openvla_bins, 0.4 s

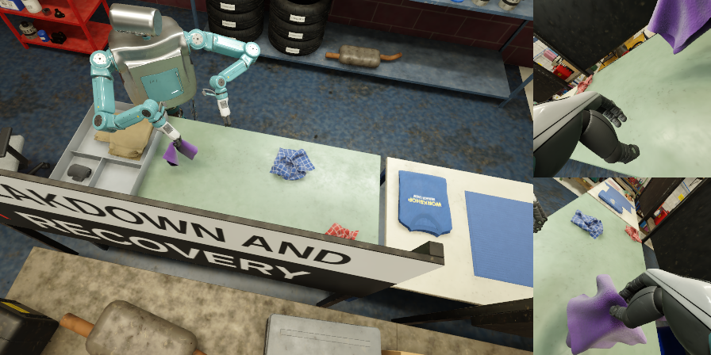R -460 -178 1573, -12 41 91, 80 58 -15, 2, tips 22 41 123, 22 60 126, 5 57 125. L -239 -324 1783, -5 47 88, -40 -82 41, 46, tips 15 -16 124, 21 -77 125, 4 -77 125. Base. Camera 1585, 5 -46 -89

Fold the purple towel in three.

89 139 109 126 123 116 0 128 128 128 128 128 128 128 128 128 128 128 128 128 128 128 123 128 128 128 128 128 128 128 128 128 128 128 128
